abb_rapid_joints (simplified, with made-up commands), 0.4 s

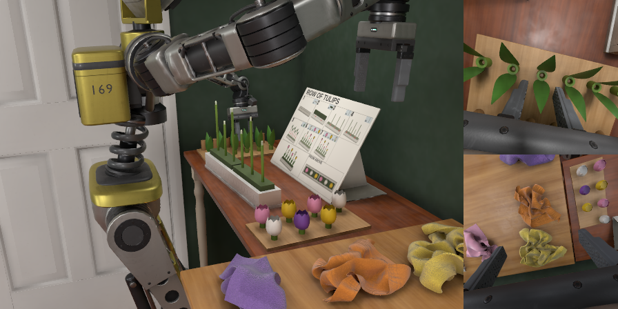R joints 120 65 -100 87 -77 112 -157, 418 -400 393, -8 0 -100, 0 100 0, 110. L joints 73 61 -103 50 -63 68 -110, 451 500 65, 0 -25 -97, -100 0 0, 39. Torso joints 448. Base. Camera -81 -1122 546, 27 91 -31, 96 -29 -4
T_ROB_R: MoveAbsJ [119.8,65.3,-100.1,86.8,-76.7,112.2,-157.3], v10, fine, tool0;
T_ROB_R: g_MoveTo 110.0;
T_ROB_L: MoveAbsJ [73.2,61.0,-102.9,49.7,-62.8,68.0,-109.6], v10, fine, tool0;
T_ROB_L: g_MoveTo 39.0;
Set_torso [447.8];
Set_base [0.0,0.0,0.0];

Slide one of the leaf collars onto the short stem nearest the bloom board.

T_ROB_L: MoveAbsJ [73.2,61.5,-102.9,50.5,-62.9,67.4,-109.4], v10, fine, tool0;
T_ROB_L: g_MoveTo 0.0;
Set_base [-0.2,0.0,0.0];
